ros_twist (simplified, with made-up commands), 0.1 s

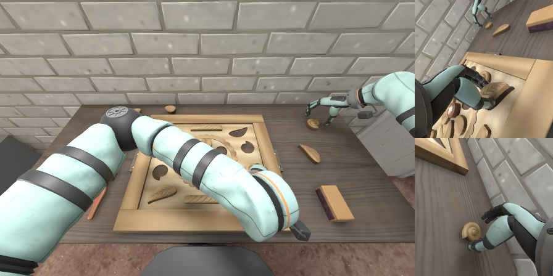R 601 -426 41, 0 0 -100, 78 62 0, 57, tips 12 4 105, 18 74 106, 3 74 106. L 325 -121 56, 0 1 -100, -93 37 1, 28, tips 11 -17 104, 17 -57 106, 3 -58 106. Base. Head 0 40. Camera 183 -2 452, 62 0 -79, 0 -100 0

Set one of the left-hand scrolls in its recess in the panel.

right_twist: {linear: {x: 0.002, y: 0.011, z: -0.060}, angular: {x: 0.00, y: 0.01, z: 0.09}}
right_gripper: {position: 0.058}
right_thumb: {thumb_x: 0.000, thumb_y: -0.010, thumb_z: 0.000}
right_index: {index_x: 0.000, index_y: 0.000, index_z: 0.000}
right_middle: {middle_x: 0.000, middle_y: -0.012, middle_z: 0.000}
left_twist: {linear: {x: -0.007, y: -0.007, z: -0.037}, angular: {x: 0.01, y: -0.08, z: 0.09}}
left_gripper: {position: 0.013}
left_thumb: {thumb_x: 0.000, thumb_y: 0.000, thumb_z: 0.000}
left_index: {index_x: 0.000, index_y: 0.000, index_z: 0.000}
left_middle: {middle_x: 0.000, middle_y: 0.000, middle_z: 0.000}
cmd_vel: {linear: {x: 0.000, y: 0.000}, angular: {z: 0.00}}
head: {pan: 0.00, tilt: 0.00}
